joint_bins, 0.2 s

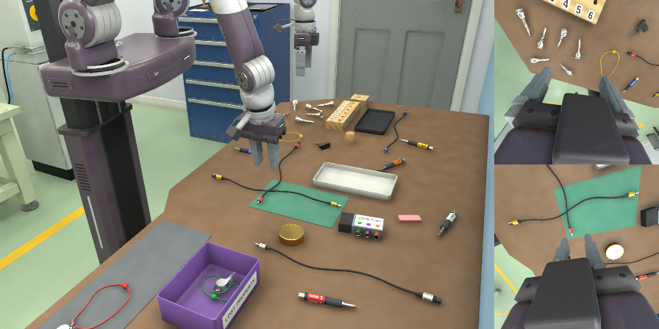R joints 2 39 32 90 31 21 -110, 454 -162 125, 3 18 -98, 98 -19 0, 32. L joints 27 36 18 95 0 31 -28, 427 379 199, 0 0 -100, 0 -100 0, 94. Torso joints 802. Base. Camera 706 -974 577, -31 82 -48, 94 32 -5

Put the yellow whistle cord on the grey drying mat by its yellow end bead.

106 127 133 123 148 127 130 86 128 128 128 128 128 128 128 255 128 128 128 128
